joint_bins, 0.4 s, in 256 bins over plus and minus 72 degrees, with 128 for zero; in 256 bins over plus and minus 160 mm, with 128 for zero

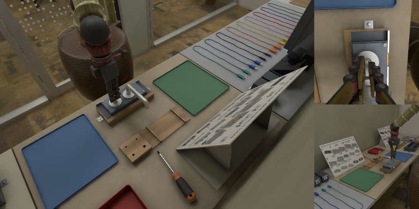R joints 32 -36 83 82 0 51 70, 376 -219 918, 0 0 -100, -98 21 0, 7. Torso joints 191. Base. Camera 826 -517 1479, -39 50 -77, 80 60 -1

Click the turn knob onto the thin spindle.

128 129 129 127 128 126 128 0 128 128 128 128
